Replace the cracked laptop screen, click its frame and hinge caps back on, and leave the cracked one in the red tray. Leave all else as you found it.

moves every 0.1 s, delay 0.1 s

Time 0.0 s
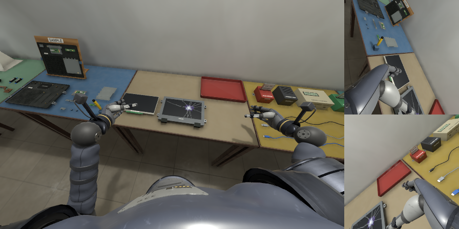C555 R599616335428543555569530566096t515488623i521606624m504606625r487607622l472604602e590619222 L449600337567530567573457446096t515512623i521394624m504394625r487393622l472396602e420629232 E491555

hold
B500500496
B501500485
B502500470
R501500499 B503500457
L502500501 B504500446
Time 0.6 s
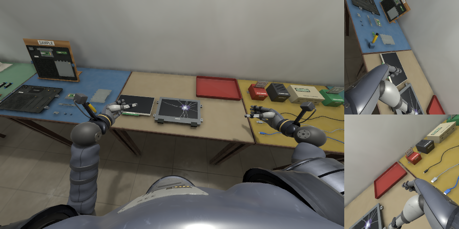C555 R599616335428543555569530566096t515488623i521606624m504606625r487607622l472604602e591619223 L449600337567530567573457446096t515512623i521394624m504394625r487393622l472396602e420629231 E491555

R501500499 B505500437
R501500500 B505500431
B505500428
B505500429
R500500499 B505500432
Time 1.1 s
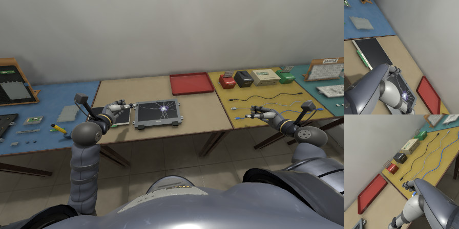C555 R599616335428543555569531566096t515488623i521606624m504606625r487607622l472604602e590619224 L449600337567530567573457446096t515512623i521394624m504394625r487393622l472396602e420629230 E491555

B505500439
B504500448
B503500459
R499500501 B502500472
L499500499 B501500487
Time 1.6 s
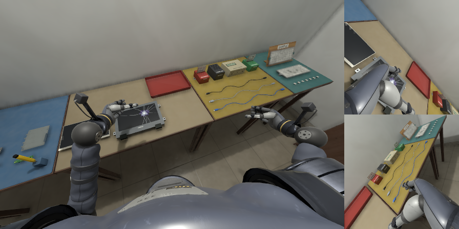C555 R599616335428543555569531566096t515488623i521606624m504606625r487607622l472604602e590619221 L449600337567530567573457447096t515512623i521394624m504394625r487393622l472396602e420629232 E491555

R498499501 L498500499 B505500498
B516500501
B531500501
B544500500
B552500499
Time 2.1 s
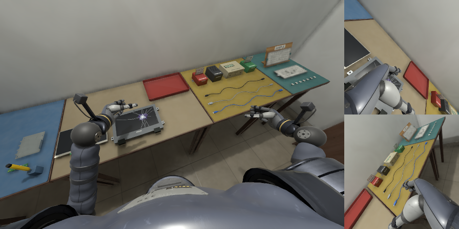C555 R598616336428543555569530566096t515488623i521606624m504606625r487607622l472604602e591619221 L449600337567530568573457446096t515512623i521394624m504394625r487393622l472396602e421629231 E491555

B557500498
B557500499
B553500499
B545500499
B534500499
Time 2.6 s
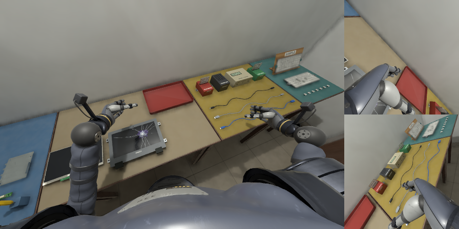C555 R599616335428543555569531566096t515488623i521606624m504606625r487607622l472604602e591619218 L449600337567530567573457447096t515512623i521394624m504394625r487393622l472396602e421629229 E491555

B519500500
B506500503
B501500516
B501500532
R498500502 B502500541
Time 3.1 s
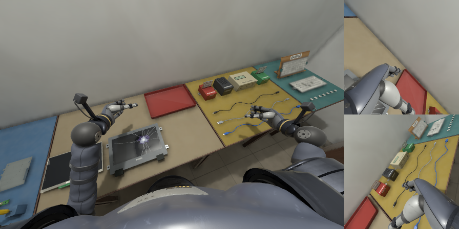C555 R598616336428543555569530566096t515488623i521606624m504606625r487607622l472604602e590619221 L449600337567530568573457446096t515512623i521394624m504394625r487393622l472396602e420629234 E491555

R498501504 L498502503 B502500535
B501500519
R502500497
L502498498
hold
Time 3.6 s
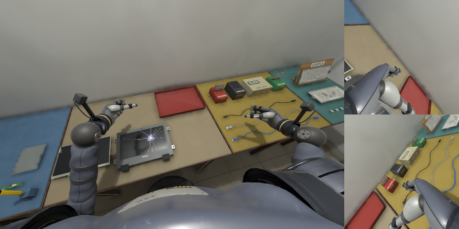C555 R599616335428543555569530566096t515488623i521606624m504606625r487607622l472604602e590619222 L449600337567530567573457446096t515512623i521394624m504394625r487393622l472396602e420629232 E491555

hold
hold
hold
hold
R500499500 L500499500
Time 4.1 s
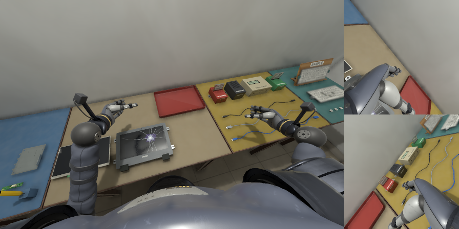C555 R599616335428543555569530566096t515488623i521606624m504606625r487607622l472604602e590619222 L449600337567530567573457446096t515512623i521394624m504394625r487393622l472396602e420629232 E491555

R500496500e500495500 L500496500e500495500
R500492500e500492500 L500492500e500492500
R500493500e500493500 L500493500e500492499
hold
hold
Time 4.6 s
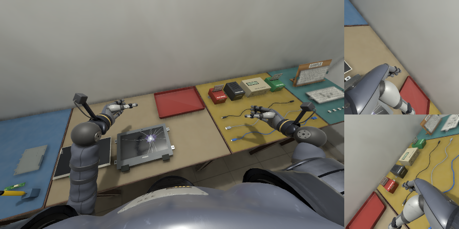C555 R599616335428543555569530566096t515488623i521606624m504606625r487607622l472604602e590619222 L449600337567530567573457446096t515512623i521394624m504394625r487393622l472396602e420629233 E491555

hold
hold
hold
E506503
E526512
E548523
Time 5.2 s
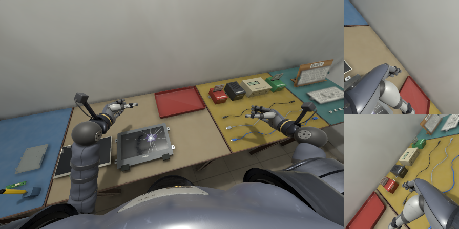C555 R599616335429543555569530565096t515488623i521606624m504606625r487607622l472604602e590619221 L450600337568530567572457446096t515512623i521394624m504394625r487393622l472396602e420629233 E491555

E557528
E545522
hold
hold
hold
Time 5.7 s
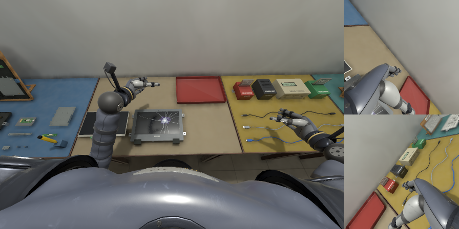C562 R620615311443543570582530548096t515488623i521606624m504606625r487607622l472604602e585617202 L475598348581530550558457431096t515512623i521394624m504394625r487393622l472396602e422627252 E504562

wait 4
Li499500500m500504500
Li498500500m500524497r500516501l500505502
Li496500500m501550480r500543492l502529507
Li495500500m502554456r502561465l506557491
Lm502532457r503546448l507557463
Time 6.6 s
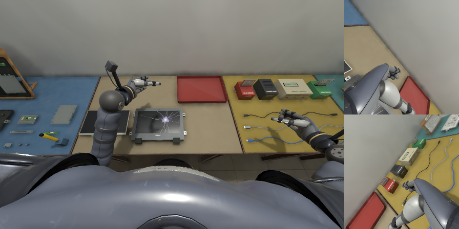C562 R621615310444543571583530547096t515488623i521606624m504606625r487607622l472604602e585617201 L476598348582530549557457430094t515512623i520394624m504411624r487404623l472400604e422627253 E505562

Lm501511475l504531455
Ll500507469
Lm500501495l500500490
Lr500499496l501499495
Ri499500500m500496500
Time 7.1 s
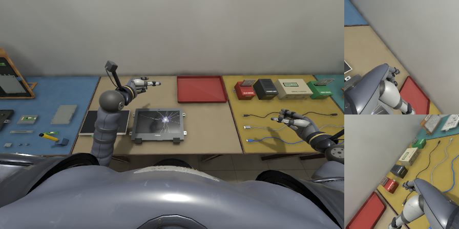C562 R621615310444543571583530547096t515488623i521606624m504606625r487607622l472604602e585617201 L476598348582530549557457430071t515512623i515396624m506456577r490460570l478462562e423627253 E505562

Ri497500500m500476497r500484501l500495502 Lr500500498l501500498
Ri496500500m501450480r500456492l502471507 Lr500500499
Ri495500500m502446456r502439465l506443491
Rm502468457r503454448l507443463
Rm501489475l504469455 Ll500499500
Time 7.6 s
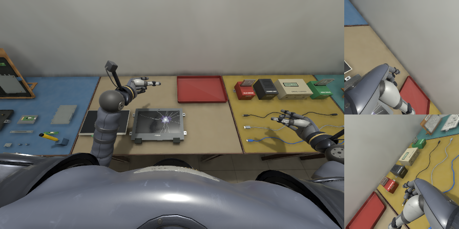C562 R621615310444543571583530547077t515488623i517605624m505555603r488559610l474570608e585617201 L476598348582530549557457430071t515512623i515396624m506456574r490460566l479462560e422627253 E505562

Rr501497482l500493469
Rm500499495l500500490
Rr500501496l501501495
Rr500501496
Rl501500498
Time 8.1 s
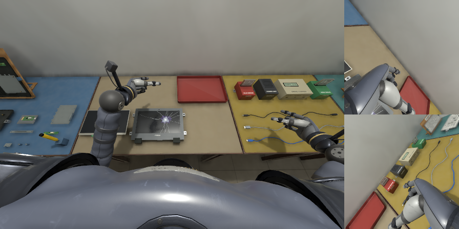C562 R621615310444543571583530547072t515488623i515605624m506544575r490540569l479538562e585617201 L476598348582530549557457430071t515512623i515396624m506456574r490460566l479461559e422627253 E505562

Rl500500499
Rl500500501
Rl500500501
hold
hold
Rl500500499
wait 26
R488488498507494497500t500505502i500489502 L504501500502514505500t500495501i500506501
R475476497513489494500t500512501i500483498 L507502500505529511500t500488501i500512501
R470474497514488492500i500485496 L502498498509533512500t500487501i500511500
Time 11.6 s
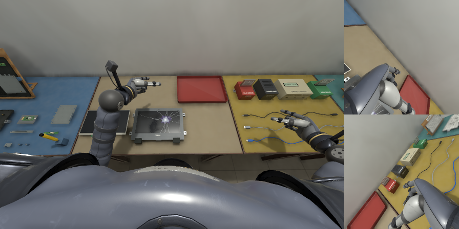C562 R618613309442541570581527551069t515489623i515602624m506544574r490540566l479539559e583617201 L477598348585532542553460425069t515511623i515399625m506456574r490460566l479461559e418626255 E505562

R469477497513487491500t500511499i500487487 L498494495512532511500t500489498i500507498
R470482497512487489500t500510494i500495493 L494490492516530512500t500490492i500508488
R472488498511487487500t500512487i500496493 L491487489519529513500t500488484i500510484
R471493499510487484500t501513490i501497500 L488488486522526514500t502481493i501514498m500500499r500500499l500500499
R470497500509487482500t502522498i503481492m500500498r500500498l500500498 L486490485523524514500t499500498i499500497m500500501r499500500l500501500
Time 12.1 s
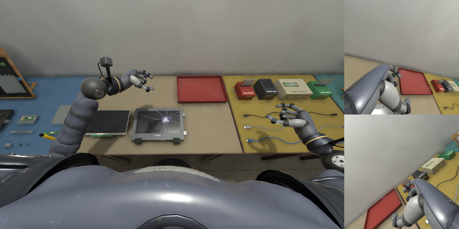C562 R602601308433538564569497573039t516509618i515582614m506544574r490540566l479539559e578617197 L476595343587549501506491401037t516490616i515419615m506456574r490460566l479461559e391610262 E505562

R470501500508487481500t499499500i500499496m500499500r499500500l500500501 L485493484524523515500t499499497i500501497m500500501r499500500
R470505501507487480500t499498496i499503500m500500501l500500501 L485495484525522516500t500485492i502516491m500500498r500500498l500500499e477475491
R470507502507486479500t500492493i499509499r500500501 L486498484525520516500t499503498i500499496m500500499r501500500l500499500e482480489
R470510502508486477500t500497495i500503499 L487500484525520517500t500498500i500502498e485483488
R470512502508486476500 L487503484526519517500t500510499i499490500m500500501r500500501l500500501
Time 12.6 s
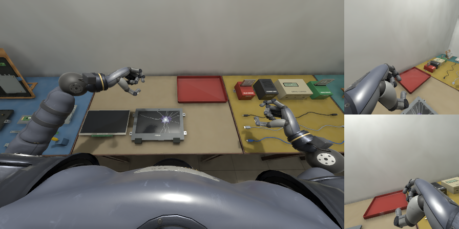C562 R585603308436554554541464584029t516517611i516578611m506544574r490540566l478539560e575618196 L467593334568573496462531413018t516476610i517431610m506456573r490460565l479461559e376595258 E505562

R469514502508486475500 L487506484526519517500m500500501
R468517502508485474500 L489509484525519518500
R467519502509484473500e500502501 L490511484525519519500
R466520502510483472500e501502502 L492514485525518518500
R465522501510482471500e503500501 L493518486525518517500
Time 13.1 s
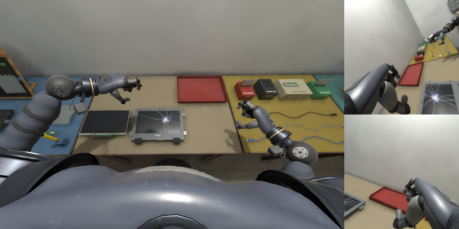C562 R568612309453574548493443582031t516515609i516579609m506544574r490540566l478539560e574618196 L459597326542589517424545454032t516486609i516421610m506456574r490460566l478461560e371589251 E505562

R463524500510482470500 L495522486524517516500
R462526498510481471500 L497526486522515515500
R460527496510480471500 L500529485520513514500
R458529493510480472500 L502534483518511513500
R455529488510480473500e496501499 L502539479516507511500
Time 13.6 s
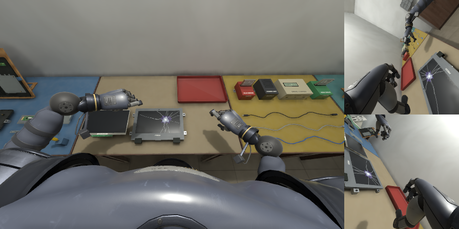C562 R550625310478584551441448561031t516515609i516579609m506544574r490540566l478539560e576618196 L456608320527586543406533494032t516486609i516421610m506456574r490460566l478461560e372591239 E505562

R451529483510479473500e490502497 L502544475515503510500
R448527478510479475500e487500494 L502546468512500509500
R447523473510479477500e485498490 L501546463510497509500
R447517469510480479500e483496487 L499544456508494511500
R451512468510482483500e484494485 L498538455506493511500
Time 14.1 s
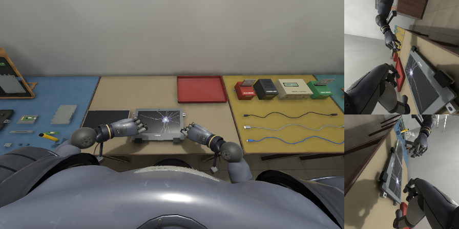C562 R521641300500577564403485518031t516515609i516579609m506544574r490540566l478539560e570618194 L457634305513574566401511507032t516486609i516421610m506456574r490460566l478461560e382592213 E505562

R471509480506489491500 L498526471503496507500
R491510493502496497500 L499515490
L500508501
R501503502
hold
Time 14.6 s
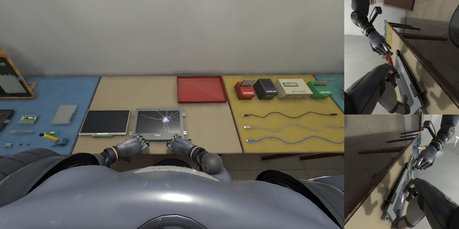C562 R508646292501570571400501501031t516515609i516579609m506544574r490540566l478539560e566616190 L455646292501571571400500501032t516486609i516421610m506456574r490460566l478461560e390589197 E505562

hold
hold
R500500501
R500500502 L500500502
hold
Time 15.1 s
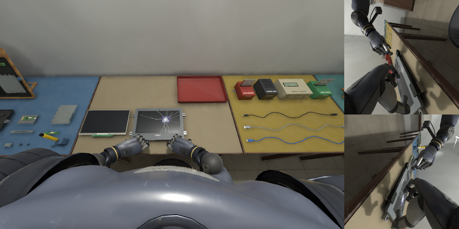C562 R508647292501570571400500501031t516515609i516579609m506544574r490540566l478539560e566616190 L455647292501571570400500501032t516486609i516421610m506456574r490460566l478461560e390589197 E505562

hold
hold
R495506504 L496506503500499500500
R491512506e499506510 L492512506501499501500
R492516505e508506512 L493516505
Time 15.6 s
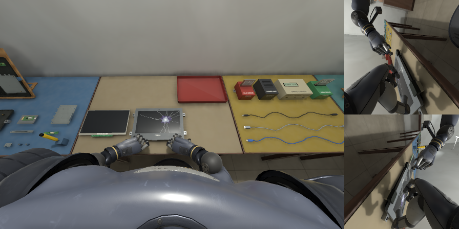C562 R507648293501571571400500501032t516515609i516579609m506544574r490540566l478539560e565617191 L455647293501571570400500500032t516486609i516421610m506456574r490460566l478461560e390589197 E505562

R496518503499500501500t500503498i500497499e509504509 L496518503500500500500t500497498i500503498
R499518501t500509499i501491498m500500499r500500499l501500499 L498518501t500490499i501509498m500500499r500500499l501500499
R501515500500500500500t500502498i500498498m500499500r500500501l501500500 L500515500t500498498i500502498m500500501r500500501l501500500
R500509500i500501499r500500501 L500509499m500500501r500500501
Li500497500
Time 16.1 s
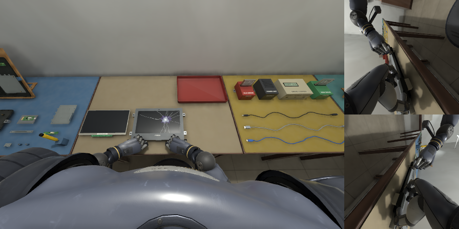C562 R505657294500571570400500501023t516520607i517573607m506544574r490540566l479539559e568618195 L452656294500571571400500500023t516480607i516427608m506456574r490460566l479461559e387591202 E505562

L500500500
Rt501504500i501496500m500501500r500500499 Lt501496500i501504500
Lt501495500i500505500m500500499
Rt501504500i501495500 Li500505500
Rt500498500i500495500 Lt500497500i500505500
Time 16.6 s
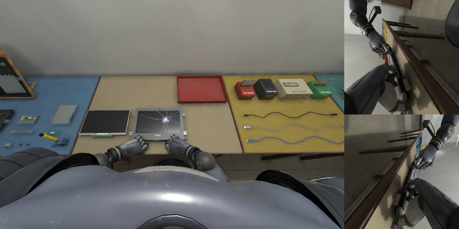C562 R505657294500571570400500501022t516521606i517572607m506544574r490540566l479539560e568619195 L452657294500571571400500500022t516479606i517428607m506456574r490460567l479461560e387591202 E505562

Ri499500500 Lt500496499i501506498r500500499
Rt501512496i502488495m500500498r500500499l500500499 Lt501482494i503518491m500500497r500500497l500500498
R501500500t503526490i505477487m500500497r500500497l500500497 Lt503470487i506527483
Rt504534484i507471480m500500497 Lt504467484i507530480m500500497r500500497l501500497
Rm500500497r500500497l501500497 L500499500t504466482i507532478m500500497r500500497
R500496500t504535482i507468478m500500497r500500497 L500496500m500500497r500500497l501500498
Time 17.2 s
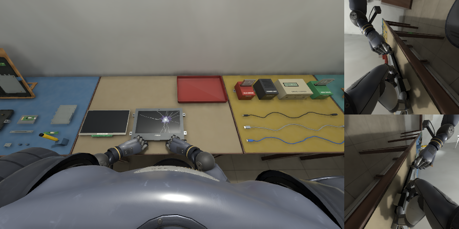C562 R505657294501571570400500501020t517522606i517571607m506544572r490540563l479539557e569619195 L452657294500571571400499500020t516477607i517429607m506456571r490460564l479461557e388591202 E505562

R500492500m500500497r500500497l501501498 L501492500i507533478m500500497r500500497l500500498
R500488499m500500497r500500497l500500498 L501487500t504467481m500500497r500500497l500500498e503497494
R502488499 L503488499
R514493497500504500500m500500497r500501497l500500498 L511494496i507534477m500500497r500499497l500499498
R528500494500508500500 L521500493
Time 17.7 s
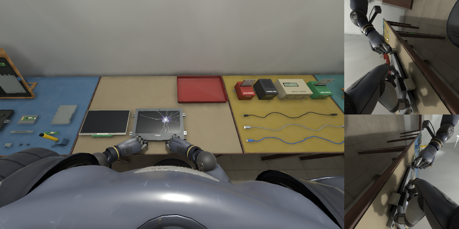C562 R505654294500571570400500501019t517524607i518572607m506544567r490540560l479539554e568618194 L453654294500571571400500500019t517475607i517428608m506456567r491460560l479461554e389591200 E505562

R534502492500509500500t504532481i507465477m500500497l500501498e512484479 L526501491
R534502492500509500500e510483479 L527502491m500499498r499499499l500499499
R531504493500509500500m500501498r499501499l500501499e509484482 L525503492
R527507495500508500500e509486486 L521506494
R518513497e506492492 L513513496r500499499l500499499
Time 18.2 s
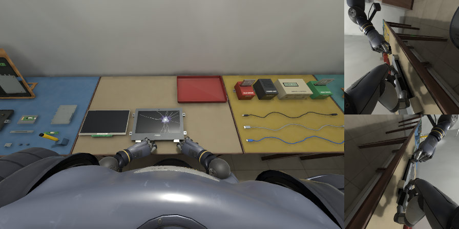C562 R522654290511571569401499517019t518525607i517573607m506544563r490541557l479540552e574610184 L466654290500570571400499500019t519475607i517427607m506455563r490459557l478459552e403597192 E505562

R508518498500502499500t502525487i506471485r500501499l500501500e503497498 L506518498t501475487i506529485
R502515499t501509497i502489497r501500500l500501500e501500501 L501515499t500491497i502511497
R500509500t500499500i500501500r500499500l500499500 L499509500t500501500i500499500r500501501l500501501
Rt499498500i500503500l500499500 L500504500t500502500i500497500
R500502500t499497500i499504500 Lt500503500i499496500
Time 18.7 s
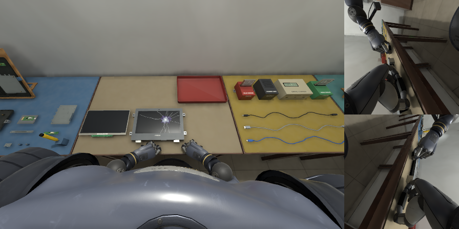C562 R527661289515571569402500521020t518524607i517572608m506545563r490541557l478541551e577608183 L469661288500571571400500500020t518476607i517428608m506455563r490458556l478458551e407600193 E505562

Rt500495501i500504500 Lt500504500i500496500
Rt499490502i499506504m500499505r500500502l500500503 Lt498509501i499495503m500501505r500500502l500500502
Rt497490502i498507504m500498507r500501505l501499503 Lt498507501i500497501m500501506r500501506l501503503
Rt498491501m500498508r500499505l501499506 Lt498504500m500500506l501502505
R500501501500500500500t500496500i499506503m500500506r500500503 L500501500m500500506r500500503
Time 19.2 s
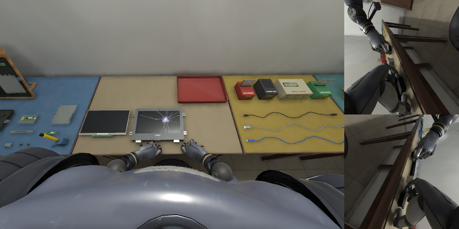C562 R527661289515571569402500521030t515515608i516578609m506544567r490541559l478540554e576608183 L470661289500571571400500500031t517485608i516421610m506456567r490460560l478460554e406600193 E505562

Rt502501500m500501504r500500502l501500504 Lm500500505r500500502l500499503
Rt501503500i499505502r500500502l500500502 L499500500m500500504r500500502l500500502
Rr500499503 Lm500500502r500500502
Ri500501498m500500501r500500503l500500501 L500500500r500500502l501500501
Rt501506499i501495499m500500499r500500501l501500500
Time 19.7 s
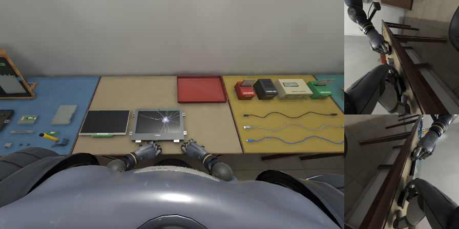C562 R527661289515571569402499521033t515514608i515580611m506544574r490540564l478539559e577608183 L469661288500571571400500500032t516485608i516421609m506456574r490460565l478461559e406600193 E505562

R500499501t501512498i502488498m500500497r500501498l501500497 L500497500
R500494500t501515497i502484497r500500497 L500492500
R500484501500501501500t501509499i501491498r500500498l500500499 L500484501499499499500t499505508i499492512
R499473502499502502500t500499507i499502505m500500501r500500501l500500501 L498473502498497498500t499509513e509495490
R498474506495506505500t500489511i499511510m500500503r500500502l500500502 L494473506495493495500e513498490
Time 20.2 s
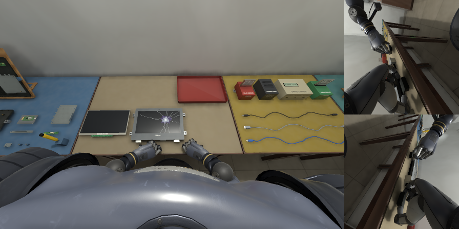C562 R527658289515571569402499522019t516523607i516572609m506544571r490540563l479539557e576608182 L469657288500571570400500500034t516486610i516418613m506456574r490460566l479461559e407599192 E505562

R497484512490512511500t497484511i499512509r500500502 L489485512490486489500e516506496
R496493518487516516500t498486507i500512506m500500502r500500502l500500502e468517511 L484494518486481485500e519512501
R495497520486518517500t498493502i500506502e480518519 L482497520484479484500
R496498520486519517500t499497501e492518524 L482498520484479484500
R497498519486519517500t501499500e497517526 L482499519484479484500e507516513
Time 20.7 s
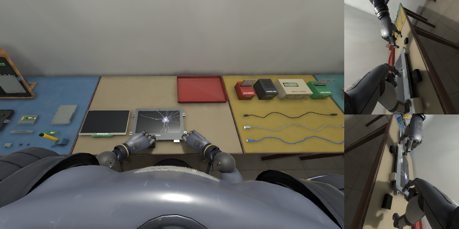C562 R526650295511585551412485545043t514507620i515587621m506544574r490540566l478539560e564614186 L463650295499584554406518471045t515494621i515413621m506456574r490460566l479461559e416603190 E505562

R497498519486519517500e500516527 L482498519484479484500e501514516
R496499519486518517500e502514528 L480499520485479484500e498513517
R496499519485518518500e504513528 L480499520484478484500e503515518
R498499519485519518500e506511528 L481499519484478484500e501514519
R498500519486519517500e508509527 L482499519484479484500e497512520
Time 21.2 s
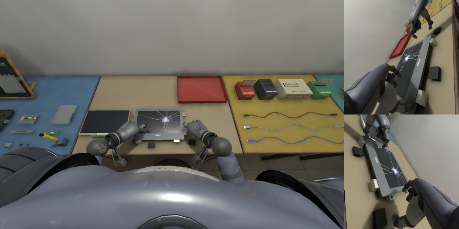C562 R523650305494597525441476577044t515506620i515588621m506544574r490540566l478539560e565622201 L453649305511596527434527430045t515494621i515413621m506456574r490460566l479461559e419611199 E505562

R498500518486519517500e509508526 L481499518484479484500e502514521
R497499518486519517500e510506526 L480500518484478483500e506514521
R498500518486518517500e504505523 L480500518484478483500e495510521
R498500518486518518500e503504522 L480500519484479484500e493508522
R497500518486519518500e505503521 L480500518484479484500
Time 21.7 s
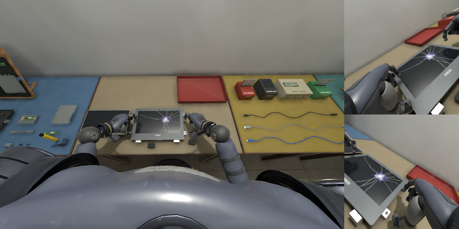C562 R521650315467594506479487597044t515506620i515588621m506544574r490540566l478539560e569627216 L443649314535594506476515404045t515494621i515413621m506456574r490460566l479461559e418618210 E505562

R498502514489515513500e500503514 L485502514488484488500
R499505506495507506500 L494505506495492495500
R499505500 L499505500499498499500
R500503498500500500500 L501503499
hold
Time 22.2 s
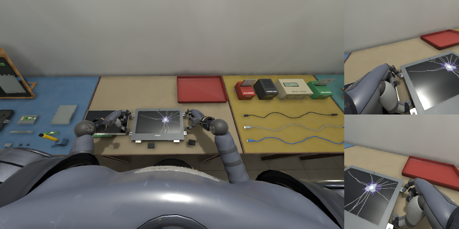C562 R519651320450586500501500600044t515506620i515588621m506544574r490540566l478539560e569628221 L438650320550587500500500400045t515494621i515413621m506456574r490460566l479461559e419621217 E505562

hold
hold
R499508500 L501508500
R497515500 L503516499
R493511499e503499501 L508513500
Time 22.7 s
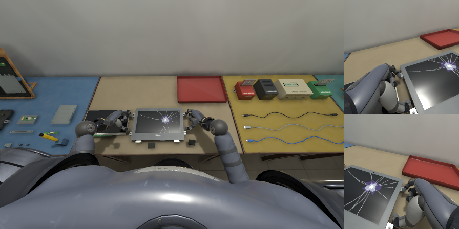C562 R519653320450586500501500600044t515506620i515588621m506544574r490540566l478539560e569628221 L438652320550587500500500400045t515494621i515413621m506456574r490460566l479461559e419622217 E505562

R488504500e506499505 L512504501e499499499
R486501500e500501505 L514500501e492497498
R484499499 L517499500t503499500e497499498
R485494499500499501500 L516496499
R486490499t506500500i503500501e501501506 L515491500t507499499i503500501
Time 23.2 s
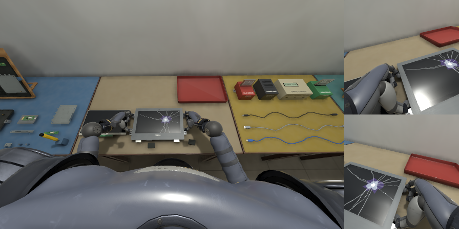C562 R516656320452588501502500600044t510507620i513588620m506544574r490540566l478539560e570628222 L441655321548588501501500400045t509494620i513413620m506456574r490460566l479461559e419621217 E505562

R487485500t508499500i504499501 L515487501t508500500
R488487498t509499500 L513488499t510501500i504502502
R492486497t511498500i505497501 L507487498t512502500i505504502
R497485497t512498500i505496501 L502486498t513503500i505505502
R498490498t511498500 L502491499t514502500i506505501
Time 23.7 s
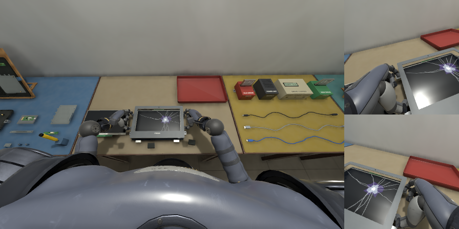C562 R516650320451587501503500600044t511508619i513589620m506544574r490540566l478539560e571628224 L441649320548588502502501400044t509492619i512410621m506456574r490460566l479461559e418621217 E505562

Rt510498500i505496501 Lt513502500i505505501
Ri504497501 L505499499t512501500
hold
hold
R482500518t508500500 L495501518t510499499i503503500
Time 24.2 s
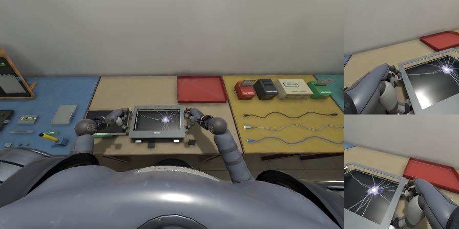C562 R517647320451587500501500600045t515506620i515587621m506544574r490540566l478539560e573627225 L440647320549587501501501400045t515495620i516413622m506456574r490460566l479461559e415620217 E505562

R471501537e490504546 L483502537
R465502545t507501500e498499557 L478503546i502503500
R466502545e497495557 L478504547t509499500
R466500543t507501500e496490557 L479502544t508499500
R467500542t507501500e497485558 L479500543t507498500
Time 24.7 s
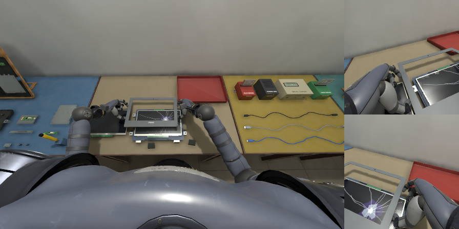C562 R509648335451587500501501600044t516506620i516587621m506544574r490540566l478539560e572627246 L431648335549587500500500400044t516494619i516413621m506456574r490460566l479461559e408622235 E505562

R466500543e496481558 L479501544t506498500
R466501544t506501499i502497500e486480552 L479503545t505498499
R466501544e473482543 L479503546t505498499
R466500543t505501500e465483537 L478502544t504499500i501503500
R467500540t504501500e463481534 L479503542t504499500
